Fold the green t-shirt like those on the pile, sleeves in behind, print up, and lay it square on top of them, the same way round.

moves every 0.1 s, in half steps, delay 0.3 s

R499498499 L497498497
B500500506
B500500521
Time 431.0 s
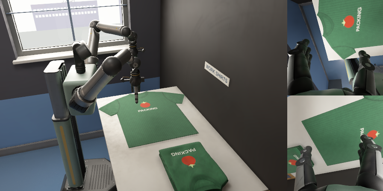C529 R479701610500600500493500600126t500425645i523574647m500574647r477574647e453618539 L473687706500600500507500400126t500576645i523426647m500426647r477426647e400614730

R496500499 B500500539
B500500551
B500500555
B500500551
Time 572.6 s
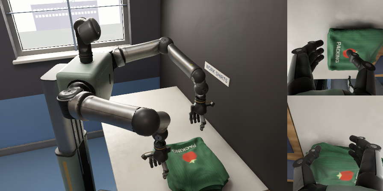C529 R512739475501600499456501590075t500453645i523546647m500546647r477546647e493624420 L572715542502600495528495404061t500540645i523461647m500461647r477461647e524611595

R499550490503494500500
R500544494501494499500
R500534497
R501526501500498500500
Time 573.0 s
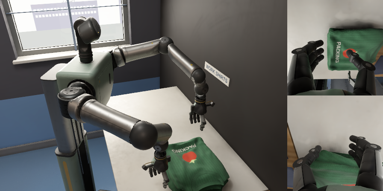C529 R512751472500600500452500588075t500453645i523546647m500546647r477546647e491634417 L572715542502600495528495404061t500540645i523461647m500461647r477461647e524611595

R501516501500498500500
R500508500
R499502501
hold
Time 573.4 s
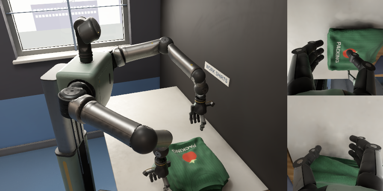C529 R513757472500600500450500587075t500453645i523546647m500546647r477546647e492638418 L572715542502600495528495404061t500540645i523461647m500461647r477461647e524611595

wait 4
R499498501
hold
hold
hold
R499498501
hold
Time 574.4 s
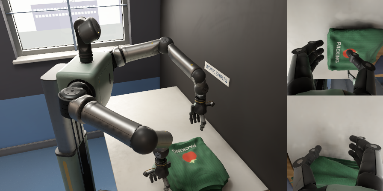C529 R513758472500600500450500586075t500453645i523546647m500546647r477546647e492639418 L572715542502600495528495404061t500540645i523461647m500461647r477461647e524611595

R500498503
R503498503
R506498503
R507500504
R508500506
R508500506
R508500506
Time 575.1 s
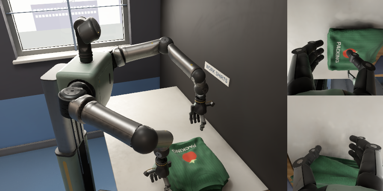C529 R514757473500600500450500586075t500453645i523546647m500546647r477546647e492639419 L572715542502600495528495404061t500540645i523461647m500461647r477461647e524611595

R508498506
R507494504
R506492503
R506492503
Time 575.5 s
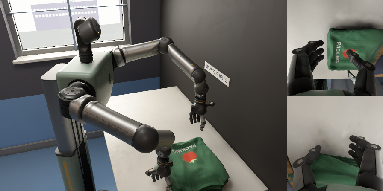C529 R516758474500600500450500586075t500453645i523546647m500546647r477546647e493639421 L572715542502600495528495404061t500540645i523461647m500461647r477461647e524611595

R506490503
R506490503
R506490503
R506490503
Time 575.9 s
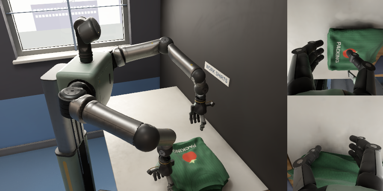C529 R518757475500600500450500587075t500453645i523546647m500546647r477546647e494638422 L572715542502600495528495404061t500540645i523461647m500461647r477461647e524611595

R506490503
R506490503
R508490503
R506490503
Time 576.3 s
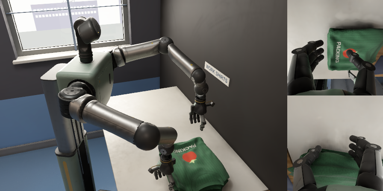C529 R520755475500600500450500586075t500453645i523546647m500546647r477546647e494637422 L572715542502600495528495404061t500540645i523461647m500461647r477461647e524611595

R506490503
R506490503
R507490502
R507492502t500499500
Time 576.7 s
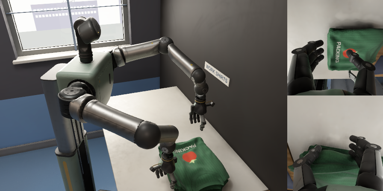C529 R521753476500600500450500586075t500453645i523546647m500546647r477546647e495636423 L572715542502600495528495404061t500540645i523461647m500461647r477461647e524611595

R507492502
R506494503
R506494503e507492510
hold
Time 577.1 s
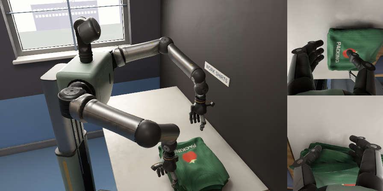C529 R523751476500600500450500587075t500453645i523546647m500546647r477546647e495635423 L572715542502600495528495404061t500540645i523461647m500461647r477461647e524611595

hold
Rt500499500
hold
hold
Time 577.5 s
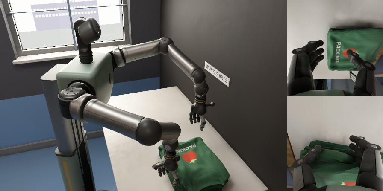C529 R524751476500600500450500587075t500452645i523546647m500546647r477546647e496634424 L572715542502600495528495404061t500540645i523461647m500461647r477461647e524611595

R499498501
hold
R497498500t500496500i500503500m500503500r500503500
R496498499t500492500i500507500m500507500r500507500
R493498498t500487500i500510500m500510500r500510500
R486498497500502500500t500483499i500511500m500511500r500511500
R482496496t500481498i500511500m500511500r500512500
R479492495500504500500t500488499i500512500m500512500r500512500
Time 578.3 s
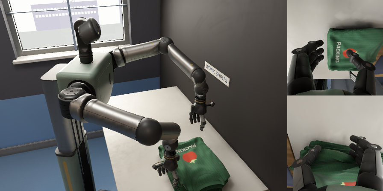C529 R524750476500600500450500587083t500448645i523550647m500550647r477549647e496634424 L572715542502600495528495404061t500540645i523461647m500461647r477461647e524611595

R476488495500506500500t500492500i500511500m500512500r500511500
R473484495500506500500t500496501i500509500m500509500r500509500
R475480497500506500500t500496501
R477474500500506500500t500498501
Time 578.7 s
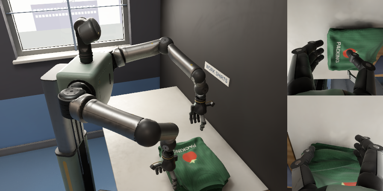C529 R520749475500600500452500588115t500431644i523564647m500564647r477564647e494633421 L572715542502600495528495404061t500540645i523461647m500461647r477461647e524611595

R479468501500506500500
R483464503500506500500
R487460507500506500500t500501500
R489456511500506500500
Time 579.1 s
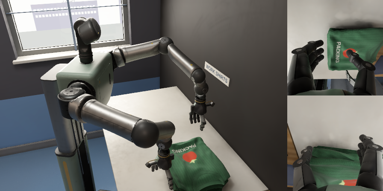C529 R515745475500600500456500590125t500427645i523571647m500571647r477571647e492631418 L572715542502600495528495404061t500540645i523461647m500461647r477461647e524611595

R491452514499506501500
R497446517499506501500e506466509
R500444520500506500500e506464511
R501440524500506500500e506464511
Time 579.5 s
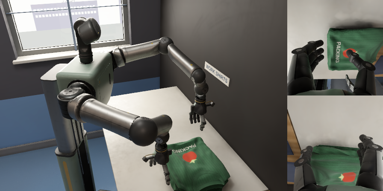C529 R513736476501600500460500592124t500428645i523571647m500571647r477571647e492626417 L572715542502600495528495404061t500540645i523461647m500461647r477461647e524611595

R502436528500506500500e507464516
R505434531500506500500e508464523
R508432534500506500500e508462526
R511428540500506500500e509450535
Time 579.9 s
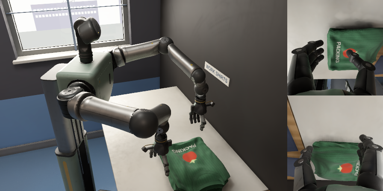C529 R513724481500600500464500593124t500428645i523571647m500571647r477571647e493617419 L572715542502600495528495404061t500540645i523461647m500461647r477461647e524611595

R509430541500506500500e507436538
R511438540501506501500e505446537
R509446535
R508454528500504500500
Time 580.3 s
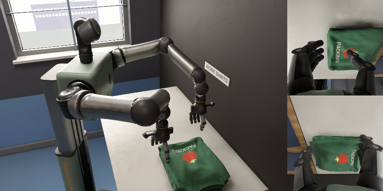C529 R515709489501600500469500595124t500428645i523571647m500571647r477571647e494606426 L572715542502600495528495404061t500540645i523461647m500461647r477461647e524611595

R505466523
R503478514e500482517
R500486508e498482513
Re498490507
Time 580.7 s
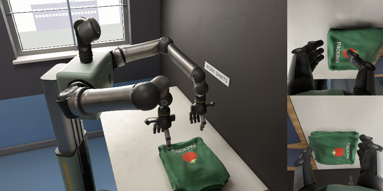C529 R517698496500600500472500596124t500428645i523571647m500571647r477571647e494600431 L572715542502600495528495404061t500540645i523461647m500461647r477461647e524611595

hold
hold
hold
hold
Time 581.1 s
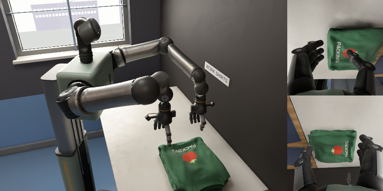C529 R518695498500600500472500596124t500428645i523571647m500571647r477571647e494597433 L572715542502600495528495404061t500540645i523461647m500461647r477461647e524611595

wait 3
L492498500t500503500i500497500m500497500r500497500
L487498498t500506500i500494500m500494500r500494500
L480498500500502500500t500510500i500491500m500491500r500491500
L470498501t500512500i500489500m500489500r500489500
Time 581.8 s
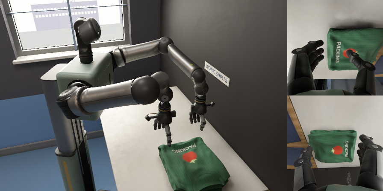C529 R518696497500600500472500596124t500428645i523571647m500571647r477571647e494597433 L572715542502600495527495404062t500541645i523461647m500461647r477461647e524611595

L459498501503502500500t500512500i500488500m500488500r500488500
L452496502503504500500t500513500i500488500m500488500r500488500
L445494506t500513500i500488500m500488500r500488500
L440492511500504500500t500513500i500488500m500488500r500488500e493488524
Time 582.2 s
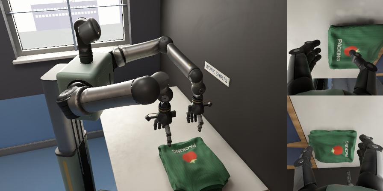C529 R518696497500600500472500596124t500428645i523571647m500571647r477571647e494597433 L566715542501600496526496404084t500552645i523449647m500450647r477449647e523610598

L439492515501504501500t500511500i500489500m500489500r500488500
L442492518501504501500t500509500i500491500m500491500
L445490521501504501500t500507499r500495499
L447486523501506501500
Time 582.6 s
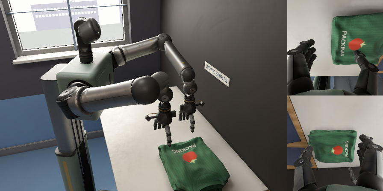C529 R517696497500600500472500596124t500428645i523571647m500571647r477571647e494597433 L554714544501600496523496403113t500566646i523435647m500435647r477434647e521608604

L452486528
L454484531503504500500
L456482532503504500500t500501500
L460480533501504501500
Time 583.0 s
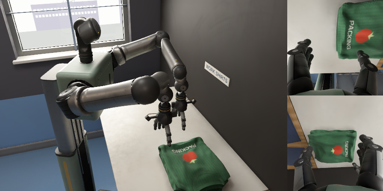C529 R518696497500600500472500596124t500428645i523571647m500571647r477571647e494597433 L543712548501600497520497402124t500571645i523429647m500430647r477430646e518606612

L464480535501504501500
L464478538501506501500e477484534
L467476538
L471474536503504500500
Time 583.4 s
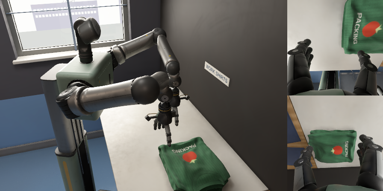C529 R518696497500600500472500596124t500428645i523571647m500571647r477571647e494597433 L534708556500600498517498402125t500573645i523429647m500430647r477429646e514604620

L474474539503504500500
L477472536501504501500
L481472535501504501500
L486476528
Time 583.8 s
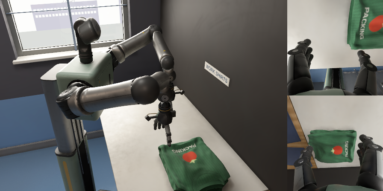C529 R517696498500600500472500596124t500428645i523571647m500571647r477571647e494597433 L528703564500600499514499401125t500573645i523429647m500430647r477429646e508601629

L488480522503504500500
L491484517
R497500497 L494488511
L496492504
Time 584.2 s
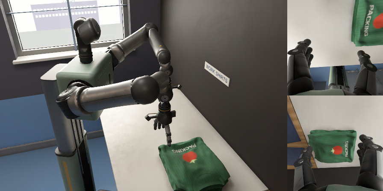C529 R518696498500600500472500596124t500428645i523571647m500571647r477571647e494597433 L525698571500600500511500401125t500573645i523429647m500430647r477429646e502599635

hold
hold
hold
B500499503
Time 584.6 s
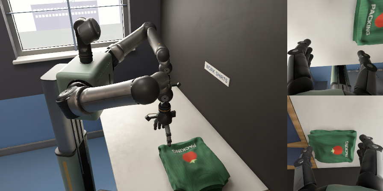C529 R518696498500600500472500596124t500428645i523571647m500571647r477571647e494597433 L525696572500600500511500401125t500573645i523429647m500430647r477429646e501599637

B501498511
B502497523
L497498500 B503495536
B503493547
R497498500 B504492556
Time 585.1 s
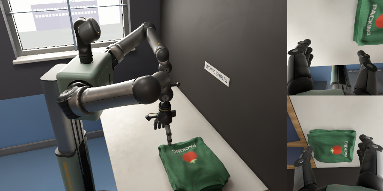C529 R519696500500600500469500595124t500428645i523571647m500571647r477571647e497597435 L523696575500600501514501401125t500573645i523429647m500430647r477429646e498599639

B505491564
B506490571
B506490574
B506489576
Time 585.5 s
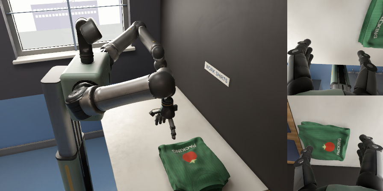C529 R523696514500600500453500588124t500428645i523571647m500571647r477571647e513597447 L515696589500600500530501405125t500573645i523429647m500430647r477429646e479599648

B506489578
B506490574
B506490569
B505491565
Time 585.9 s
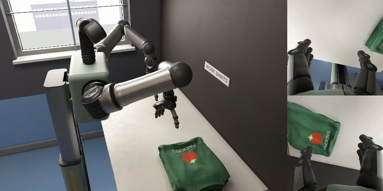C529 R525696535500600500434500575124t500428645i523571647m500571647r477571647e530597467 L500696606499600500551500414125t500573645i523429647m500430647r477429646e452599655

B504492558
B504493547
B503494536
B502496525
